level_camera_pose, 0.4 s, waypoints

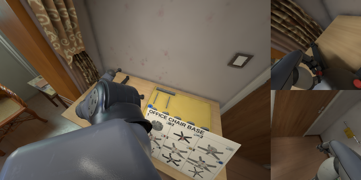R 490 238 -245, 0 100 0, 95 0 32, 96, tips 15 -12 123, 21 106 124, 4 106 125, -13 107 122, -28 104 102. L -248 657 647, -1 100 -1, 75 0 -66, 7, tips 15 -36 124, 24 -58 125, 7 -57 125, -10 -43 56, -22 -42 51. Base. Head 72 48. Camera 736, 0 74 67, 100 0 0
R622560189500600500595500532096t500500500i500500500m500500500r500500500l500500500 L438664412499600499575500434007t500500500i500500500m500500500r500500500l500500500 B500500500 E500500

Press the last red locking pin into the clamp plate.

R622559189 L438665411503600503575500434000t503476490i497512495m499512494r500500501
